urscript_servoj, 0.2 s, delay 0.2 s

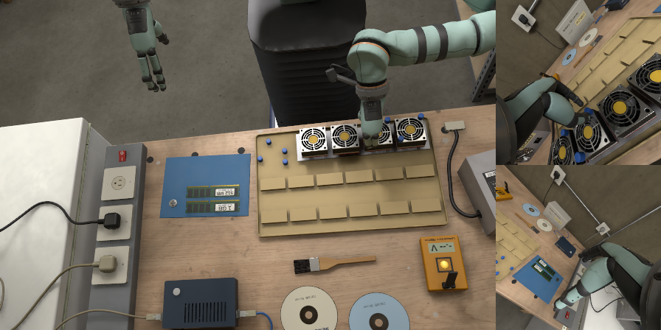R joints 121 86 -70 114 -118 108 -158, 446 -233 1245, 0 0 -100, 100 0 0, 81, tips 13 -10 103, 18 89 104, 3 90 105. L joints 68 54 -57 124 82 -114 119, 483 137 956, 0 0 -100, -100 -9 0, 8, tips 13 -25 104, 13 -54 106, 5 -37 60. Torso joints 237. Camera 932 75 1900, -38 -20 -90, -3 98 -20
servoj([2.1080, 1.5026, -1.2240, 1.9851, -2.0666, 1.8850, -2.7592]) # right
rq_move(0) # right
set_thumb([0.013, -0.010, 0.103]) # right
set_index([0.018, 0.089, 0.104]) # right
set_middle([0.003, 0.090, 0.105]) # right
servoj([1.1905, 0.9508, -0.9894, 2.1600, 1.4230, -1.9863, 2.0807]) # left
rq_move(230) # left
set_thumb([0.013, -0.025, 0.104]) # left
set_index([0.013, -0.054, 0.106]) # left
set_middle([0.005, -0.037, 0.060]) # left
set_torso([0.237])

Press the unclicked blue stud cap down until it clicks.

servoj([1.2027, 0.9423, -0.9757, 2.1085, 1.4232, -1.9622, 2.0290]) # left
rq_move(228) # left
set_thumb([0.013, -0.024, 0.104]) # left
set_index([0.012, -0.053, 0.106]) # left
set_middle([0.005, -0.037, 0.062]) # left
